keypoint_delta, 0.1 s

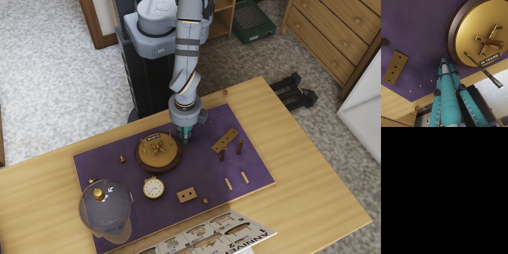R -15 952 577, -1 100 1, -81 0 -58, 16. Base. Camera 975, 0 84 54, 100 0 0

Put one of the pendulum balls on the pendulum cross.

R500495500487500491513500509
